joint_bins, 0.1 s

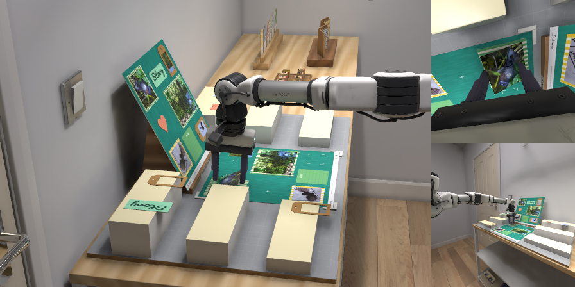R joints -26 96 103 57 79 80 70, 917 -21 46, 5 -1 -100, 98 -18 6, 55. Torso joints 613. Base. Camera 870 1349 746, 5 -91 -41, -100 -4 -3

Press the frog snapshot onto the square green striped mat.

129 128 128 125 127 130 130 129 128 128 128 128
